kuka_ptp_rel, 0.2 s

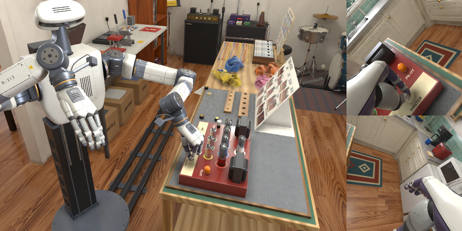R joints 106 45 -71 111 77 -98 62, 521 -169 336, 0 0 -100, 100 0 0, 96, tips 15 -12 123, 21 106 124, 4 106 125, -13 107 122, -28 104 102. L joints 72 44 -72 106 44 -84 69, 599 185 98, 1 -1 -100, -98 -18 -1, 0, tips 10 -42 124, 17 -49 125, 7 -44 69, -10 -41 62, -21 -40 56. Torso joints 702. Base. Camera 1146 -461 788, -61 61 -51, 70 71 2

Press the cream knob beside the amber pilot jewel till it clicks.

R: PTP_REL {A1 0.06, A2 0.70, A3 0.27, A4 0.75, A5 0.26, A6 -0.04, A7 0.13}
L: PTP_REL {A1 0.24, A2 -0.21, A3 -0.07, A4 0.69, A5 -0.21, A6 -0.92, A7 0.38}
L: SET_thumb({thumb_x 1.1, thumb_y -8.3, thumb_z -3.5})
L: SET_index({index_x 1.9, index_y 8.3, index_z -4.0})
L: SET_middle({middle_x 0.0, middle_y 0.1, middle_z -3.5})
L: SET_ring({ring_x 0.1, ring_y -1.1, ring_z -2.7})
L: SET_little({little_x -0.5, little_y -0.6, little_z -2.4})
